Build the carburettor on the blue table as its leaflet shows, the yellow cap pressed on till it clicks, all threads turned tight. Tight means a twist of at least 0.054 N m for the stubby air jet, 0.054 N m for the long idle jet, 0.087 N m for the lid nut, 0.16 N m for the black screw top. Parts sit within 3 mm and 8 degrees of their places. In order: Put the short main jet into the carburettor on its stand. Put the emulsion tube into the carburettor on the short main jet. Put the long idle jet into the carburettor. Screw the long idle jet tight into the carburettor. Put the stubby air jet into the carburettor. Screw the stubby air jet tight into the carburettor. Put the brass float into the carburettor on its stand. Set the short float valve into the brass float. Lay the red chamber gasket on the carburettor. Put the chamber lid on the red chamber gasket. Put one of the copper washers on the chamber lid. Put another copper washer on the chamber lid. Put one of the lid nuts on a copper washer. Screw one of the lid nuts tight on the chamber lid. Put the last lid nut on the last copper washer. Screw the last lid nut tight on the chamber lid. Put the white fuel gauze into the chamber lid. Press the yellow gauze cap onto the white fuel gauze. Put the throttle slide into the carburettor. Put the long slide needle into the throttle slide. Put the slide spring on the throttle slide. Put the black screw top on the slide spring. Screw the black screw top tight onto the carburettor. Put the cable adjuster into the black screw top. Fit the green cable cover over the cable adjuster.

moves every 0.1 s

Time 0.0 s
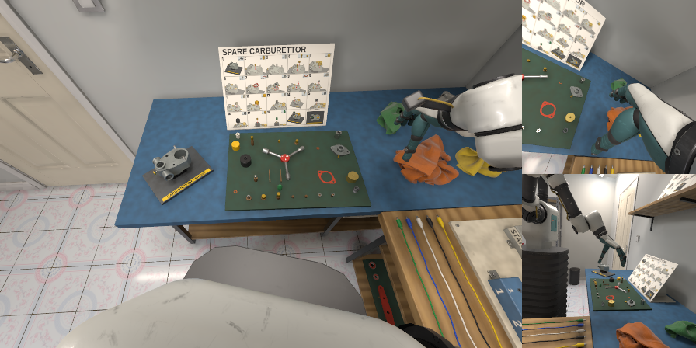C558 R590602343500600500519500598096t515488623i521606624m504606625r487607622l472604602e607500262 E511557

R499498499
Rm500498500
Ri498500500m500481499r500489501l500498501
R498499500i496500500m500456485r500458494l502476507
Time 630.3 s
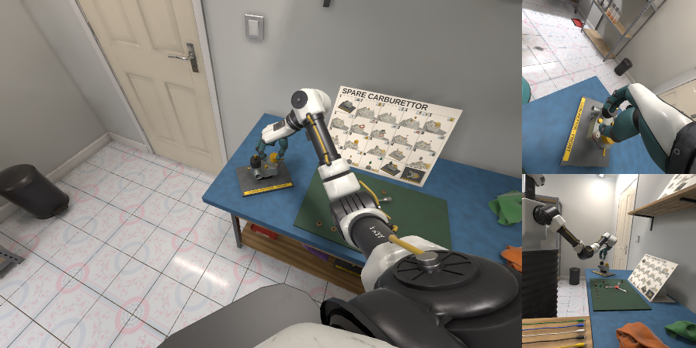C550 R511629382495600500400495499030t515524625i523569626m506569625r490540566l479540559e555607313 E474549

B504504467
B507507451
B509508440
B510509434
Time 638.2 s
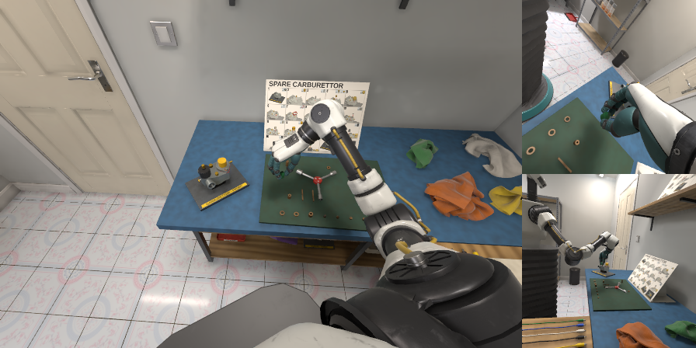C550 R516628364495600498403495478010t515534625i524559626m506560626r490542561l478541555e574607304 E474549

R437496513500503500500
R437498513501503500500
R437498513501503500500
R438498513501503500500
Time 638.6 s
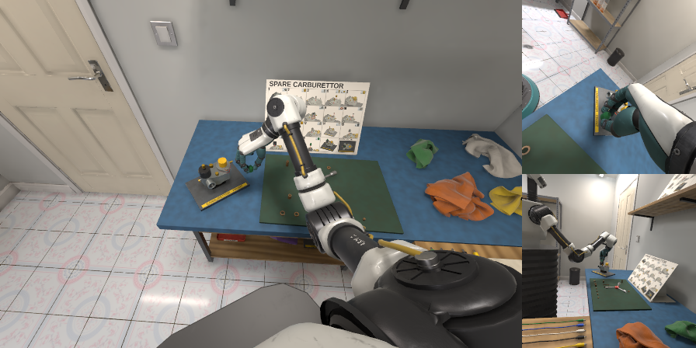C550 R491628370495600498402494482010t515534625i524559626m506560626r490542561l478541555e542613309 E474549

R438498513501504500500
R438499513501504500500
R439498512501503499500
R441498512501503500500
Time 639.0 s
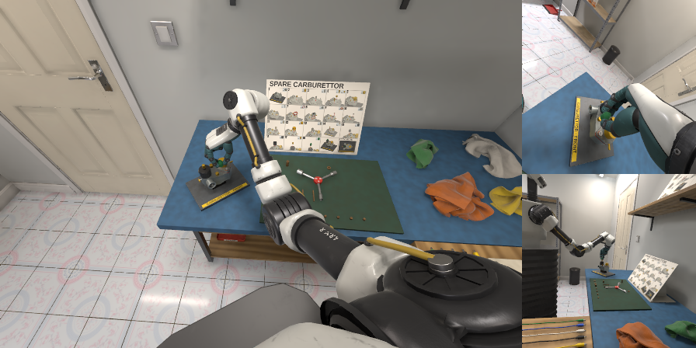C550 R466628375495600498401495486010t515534625i524559626m506560626r490542561l478541555e517606311 E474549

R446499511501503500500
R464503508
R481506504t502505499
R495506502
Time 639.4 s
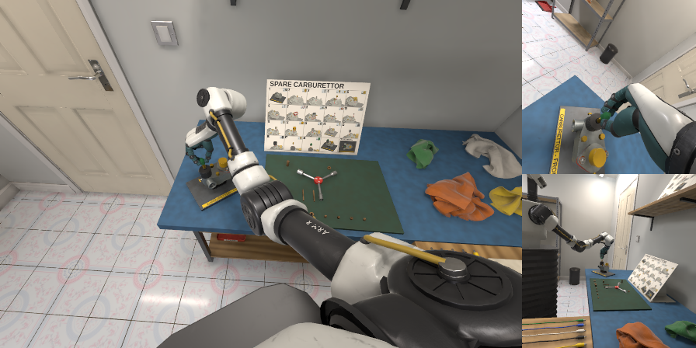C550 R453630378495600498401495488010t515534625i524559626m506560626r490542561l478541555e506598312 E474549

R499502500501501501500
hold
hold
R500498499501500500500
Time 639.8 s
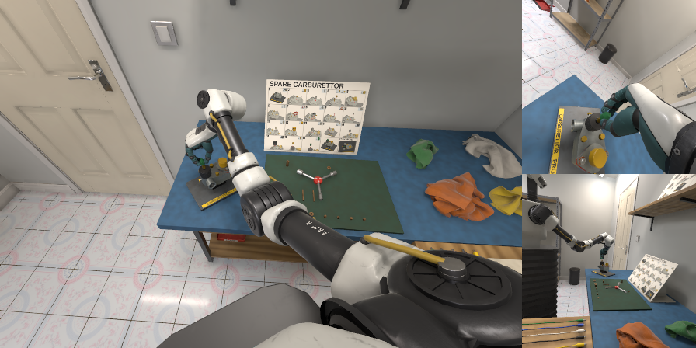C550 R453630378495600499401495489010t516534625i524559626m506560625r490542561l478541555e506598312 E474549

hold
hold
R500501500498500500500
R501504501497500500500
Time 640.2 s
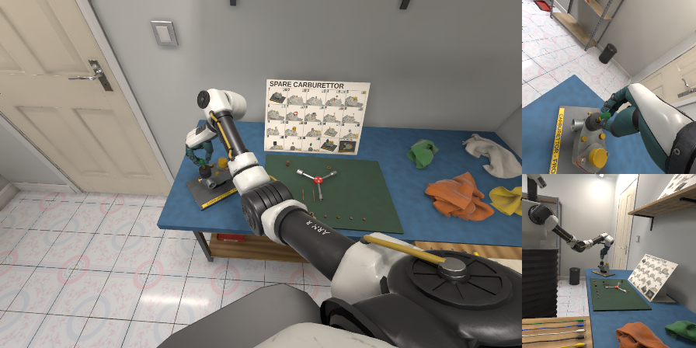C550 R453631379495600498401495489010t516534625i524559626m506560625r490542561l478541555e506598313 E474549

R501505501497500500500
R500505499
hold
hold
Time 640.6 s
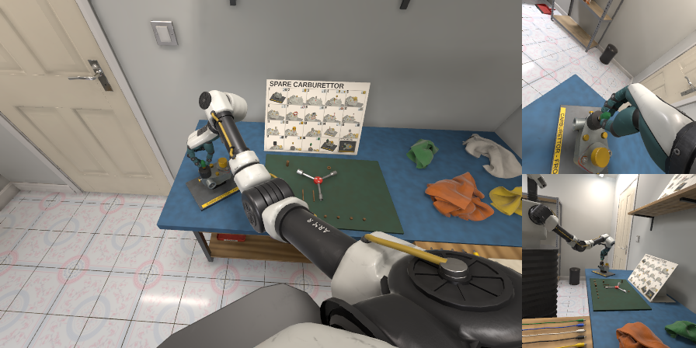C550 R453633379495600496401494489010t516534625i525559626m506560625r490542561l478541555e506597314 E474549

hold
hold
hold
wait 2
R500503499
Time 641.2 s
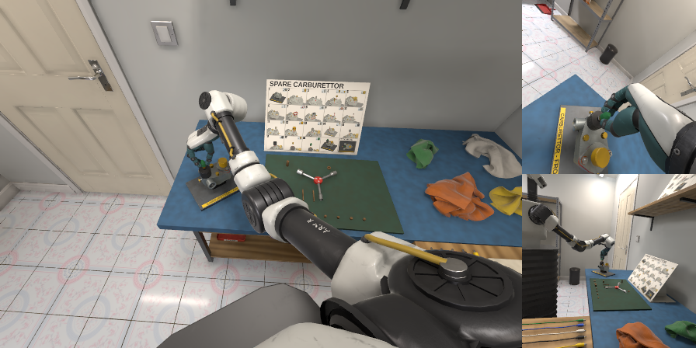C550 R453633379495600496401494489010t516534625i525559626m506560625r490542561l478541555e506597314 E474549

R500507498
R500506498
Rt500504499i499497499m500499499
R499499499t500501500i500499500m500499500
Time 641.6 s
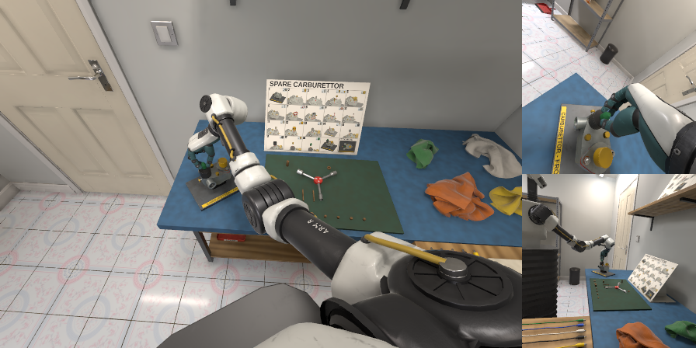C550 R453635379495600496401494489010t516534625i524559626m506560625r490542561l478541555e507597313 E474549

Rt500499500i500501500m500501500
Rt500497500i500503500m500503500
Rt500495500i500505500m500506500
Rt500495499i499506499r500500502l500500502
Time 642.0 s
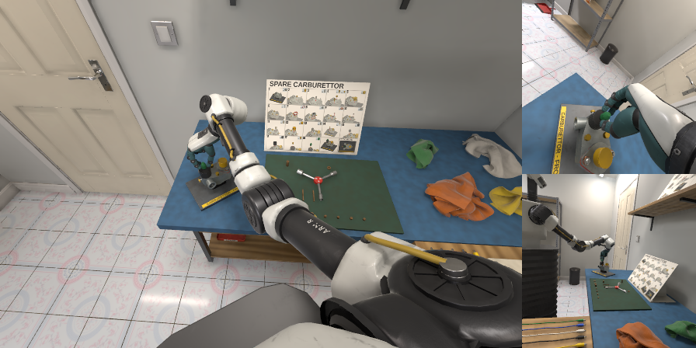C550 R453635379495600496401494489018t515530625i524563626m506564625r490542561l478541555e507597313 E474549

Rt500497499i499503499m500502500r500499503l501499503
R500498498t500500499r500498503
Ri500499500r500499503l501499503
Rt500501500l500500501
Rr500500502l500500501
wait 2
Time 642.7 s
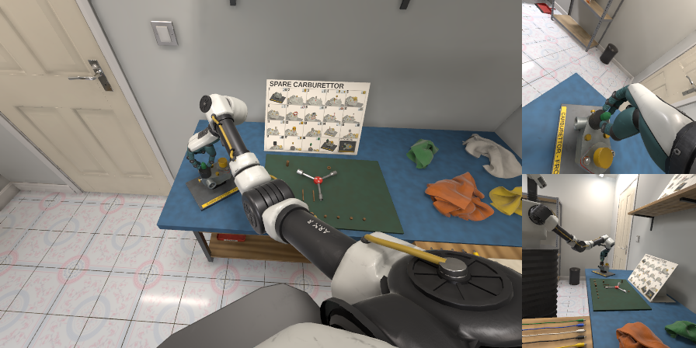C550 R453635379495600496401494489020t515529624i524564626m506565625r490540566l478540559e507597313 E474549

R500489499
R500481499
R500479499
R500484495t500494500i500506500m500506500
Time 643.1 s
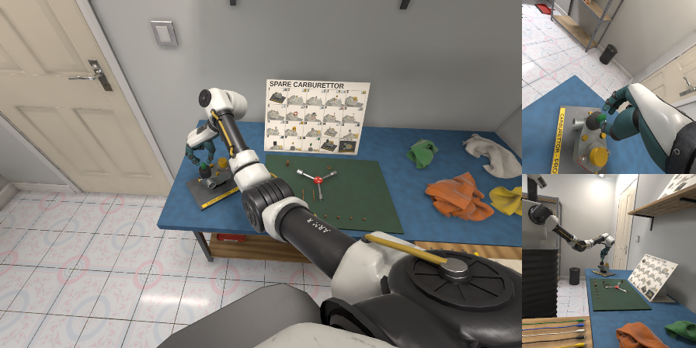C550 R454630379495600496401494489020t515529624i524564626m506565625r490540566l478540559e506597314 E474549

R503482484t500485500i500515500m500515500
R508480472
R510484469
R508490474
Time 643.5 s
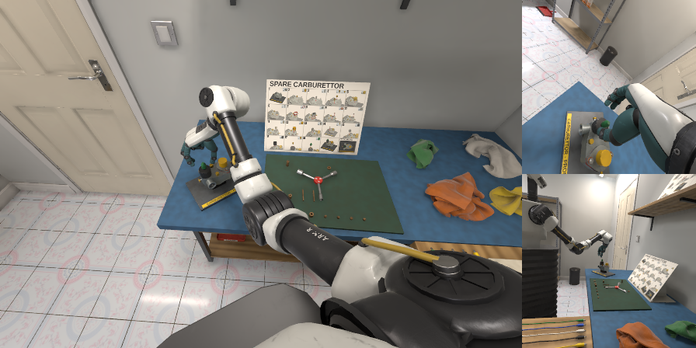C550 R456624371494600497401494489048t515516624i524579626m507579625r490540566l478540559e507603308 E474549

R504495485499500500500
hold
R500499499
hold
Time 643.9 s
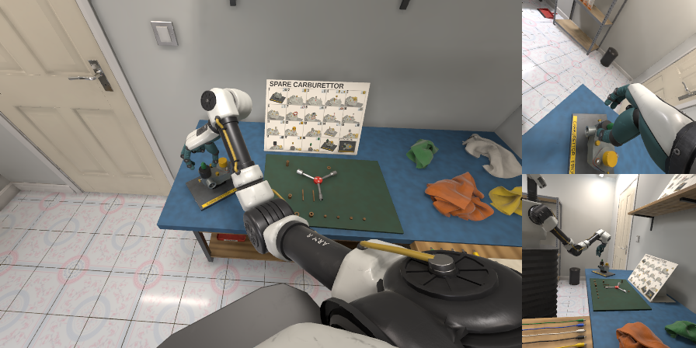C550 R457623367494600496401494489050t515514624i524579626m507580625r490540566l478540559e507605306 E474549

hold
R505491496500503500500
R512484494500507500500
R521476491501512500500
